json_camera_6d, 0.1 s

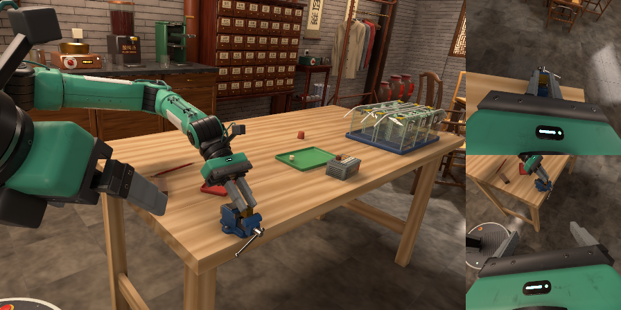R -131 44 331, 26 40 88, 96 2 -29, 110. L 31 110 739, 47 80 -36, -77 18 -61, 19. Camera 448, 6 -93 -37
{"right": {"position": [-0.131, 0.044, 0.331], "rotation": [0.134, -0.917, 0.376, 0.956, 0.020, -0.292], "gripper": 0.110}, "left": {"position": [0.031, 0.110, 0.739], "rotation": [0.425, -0.571, -0.702, -0.771, 0.178, -0.612], "gripper": 0.019}}

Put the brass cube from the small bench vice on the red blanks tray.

{"right": {"position": [-0.131, 0.044, 0.331], "rotation": [0.133, -0.917, 0.376, 0.956, 0.019, -0.293], "gripper": 0.110}, "left": {"position": [0.032, 0.094, 0.733], "rotation": [0.425, -0.571, -0.702, -0.771, 0.178, -0.611], "gripper": 0.000}}
